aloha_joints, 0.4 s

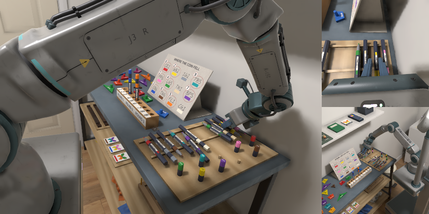R joints -3 56 7 79 46 51 51, 658 225 39, -3 65 -76, 97 20 13, 18. Torso joints 518. Base. Camera 202 -280 391, 33 84 -43, 94 -33 7
[-0.052, 0.978, 0.131, 1.386, 0.798, 0.894, 0.897, 0.16, 0.518, 0.000, 0.000, 0.000]

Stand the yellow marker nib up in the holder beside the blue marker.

[-0.054, 0.989, 0.128, 1.370, 0.794, 0.899, 0.902, 0.16, 0.518, 0.000, 0.000, 0.000]
